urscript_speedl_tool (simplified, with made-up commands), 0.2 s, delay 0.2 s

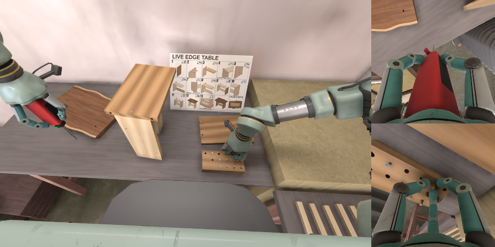R 210 614 299, 0 100 0, 100 0 -5, 17, tips 0 -16 147, 14 8 147, -14 8 147. L -411 365 304, 1 100 0, 100 -1 -5, 39, tips 0 25 145, 21 -17 146, -30 -11 146. Base. Head 2 53. Camera 1525, 0 80 60, 100 0 0

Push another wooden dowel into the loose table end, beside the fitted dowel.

right: speedl(in_tool([0.000, 0.000, 0.000, 0.00, 0.00, 0.00]), a=5)
right: rq_move(244)
right: set_thumb([0.000, 0.026, 0.000])
right: set_index([-0.027, -0.015, -0.001])
right: set_middle([0.027, -0.017, -0.001])
left: speedl(in_tool([0.000, 0.000, 0.000, 0.00, 0.00, 0.00]), a=5)
left: rq_move(211)
left: set_thumb([0.000, 0.000, 0.000])
left: set_index([0.000, 0.000, 0.000])
left: set_middle([0.000, 0.000, 0.000])
set_base([0.000, 0.000, 0.00])
set_head([0.00, 0.00])
